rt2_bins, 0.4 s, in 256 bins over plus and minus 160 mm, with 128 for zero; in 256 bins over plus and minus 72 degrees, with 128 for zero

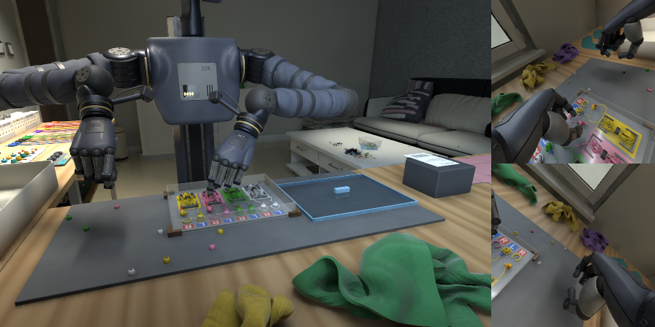R 505 -242 105, 0 0 -100, 100 0 0, 11, tips 17 29 106, 17 66 108, 6 43 74, -10 40 66, -21 39 60. L 495 -35 72, -19 -33 -93, -87 50 0, 10, tips 15 -29 125, 15 -65 126, 6 -44 74, -10 -41 66, -22 -39 60. Base. Camera 1110 -147 324, -91 28 -30, 29 96 -2

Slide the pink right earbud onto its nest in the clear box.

0 128 128 128 128 128 128 226 128 128 128 128 128 128 128 128 128 128 128 128 128 128 128 133 119 107 128 128 128 229 128 128 128 128 128 128 128 128 128 128 128 128 128 128 128 128 128 128
